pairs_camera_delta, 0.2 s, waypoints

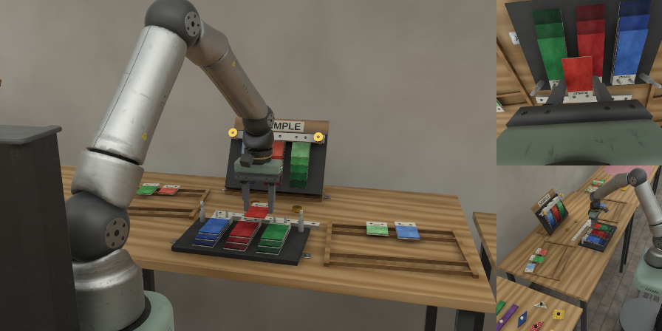R 27 103 1262, 1 96 28, -97 -6 25, 51. Base. Camera 533, -1 -96 -28

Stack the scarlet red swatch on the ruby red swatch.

position x=-25 y=+5 z=+0 rotation rx=+0.0 ry=+0.4 rz=+0.2 grip=-5 | base forward=+0 left=+0 turn_left=+0.0
